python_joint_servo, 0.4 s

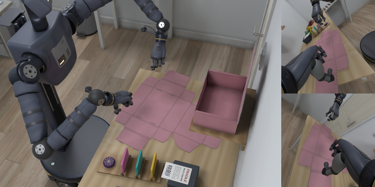R joints 38 43 -39 124 62 -69 -9, 464 -95 121, 19 8 -98, 41 90 15, 30, tips 16 16 107, 16 78 107, 6 44 74, -10 40 66, -21 39 60. L joints -67 129 42 91 155 -48 -87, 515 234 104, 0 -8 -100, -5 100 -8, 30, tips 16 -16 107, 16 -78 108, 6 -44 75, -10 -40 66, -21 -39 60. Torso joints 661. Base. Camera 931 -977 1313, -26 62 -74, 94 33 -6
right.servo_j([0.657, 0.757, -0.689, 2.171, 1.082, -1.209, -0.162])
right.gripper.move(0.030)
right.move_thumb(0.016, 0.016, 0.107)
right.move_index(0.016, 0.078, 0.107)
right.move_middle(0.006, 0.044, 0.074)
right.move_ring(-0.010, 0.040, 0.066)
right.move_little(-0.021, 0.039, 0.060)
left.servo_j([-1.163, 2.248, 0.733, 1.589, 2.709, -0.833, -1.525])
left.gripper.move(0.030)
left.move_thumb(0.016, -0.016, 0.107)
left.move_index(0.016, -0.078, 0.108)
left.move_middle(0.006, -0.044, 0.075)
left.move_ring(-0.010, -0.040, 0.066)
left.move_little(-0.021, -0.039, 0.060)
torso.move(0.661)
base.move(0.000, 0.000, 0.000)

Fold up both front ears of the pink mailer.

right.servo_j([0.617, 0.769, -0.666, 2.161, 1.163, -1.264, -0.116])
right.move_middle(0.006, 0.044, 0.075)
right.move_little(-0.021, 0.040, 0.059)
left.move_ring(-0.010, -0.041, 0.066)
left.move_little(-0.021, -0.040, 0.059)
